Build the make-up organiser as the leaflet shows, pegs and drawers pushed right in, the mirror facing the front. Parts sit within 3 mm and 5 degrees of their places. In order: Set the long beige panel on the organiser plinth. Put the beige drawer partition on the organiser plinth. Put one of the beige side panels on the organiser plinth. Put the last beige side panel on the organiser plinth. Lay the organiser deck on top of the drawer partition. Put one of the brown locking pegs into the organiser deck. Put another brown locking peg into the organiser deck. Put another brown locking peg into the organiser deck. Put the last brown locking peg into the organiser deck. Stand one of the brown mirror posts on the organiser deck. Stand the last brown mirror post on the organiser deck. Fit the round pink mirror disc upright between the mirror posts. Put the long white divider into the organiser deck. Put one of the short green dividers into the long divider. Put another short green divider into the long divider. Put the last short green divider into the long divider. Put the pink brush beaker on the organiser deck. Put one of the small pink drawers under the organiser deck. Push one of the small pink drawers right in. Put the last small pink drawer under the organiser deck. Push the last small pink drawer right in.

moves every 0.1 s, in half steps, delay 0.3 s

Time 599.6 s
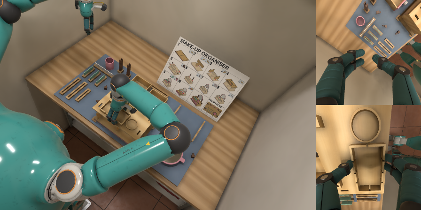C557 R492722370500600500444501417061t500460645i512539646m488539647e536646312 L448678452499600500509500400016t500517645i512484646m488484646e385644422

R500506500
hold
hold
hold
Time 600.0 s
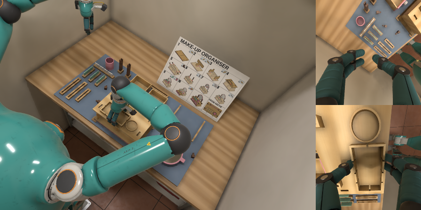C557 R492724370500600501444501417061t500460645i512539646m488539647e536647313 L448678452499600500509500400016t500517645i512484646m488484646e385644422

R498508499
R498518499
R500522500
R500520500t500526494i500479496m500479496
R500512500t500509499i500493499m500493499
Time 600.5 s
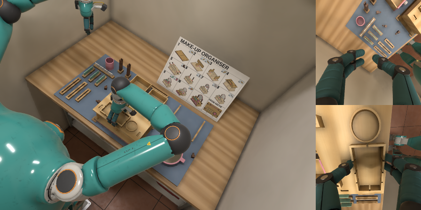C557 R492726370500600501444501417061t500460645i512539646m488539647e536647313 L448678452499600500509500400016t500517645i512484646m488484646e385644422

Rt500499500i500501500m500501500
R500502500t500498500i500502500m500502500
Rt500497500i500503500m500503500
Rt500496500i500504500m500504500
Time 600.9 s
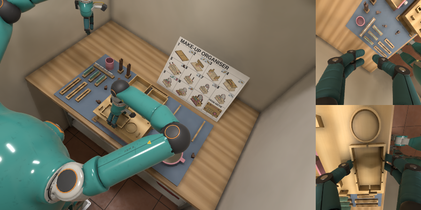C557 R492730370500600501444501417062t500460645i512539646m488539647e537649314 L448678452499600500509500400016t500517645i512484646m488484646e385644422

Rt500493500i500506500m500506500
Rt500495500
Ri500503500
hold
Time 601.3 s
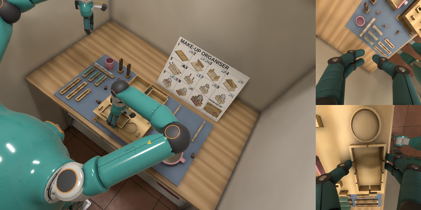C557 R492730370500600501444501417070t500456645i512543646m488543646e537649314 L448678452499600500509500400016t500517645i512484646m488484646e385644422

R499496502
R498478504498498499500
R490460511498494499500t500505500i500496500m500496500
R471456533495488496500t500513500i500488500m500488500
R454464556490480493500i500488500m500488500e448476577
